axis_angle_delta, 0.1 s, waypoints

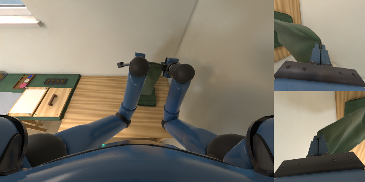R 544 -160 1354, 83 9 -55, -56 7 -83, 6. L 557 -9 1370, 82 0 -57, 56 -13 82, 6. Base. Head 0 57. Camera 102 0 1754, 54 0 -84, 0 -100 0

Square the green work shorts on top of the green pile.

right position: -0.2 -0.1 0.0; rotation: -0.38 -0.28 -0.88 0.4; gripper: 0.3
left position: -0.2 0.1 0.1; rotation: 0.46 -0.88 0.11 0.2; gripper: 0.4
base: 0.0 0.0 0.0
head: 0.7 -0.2
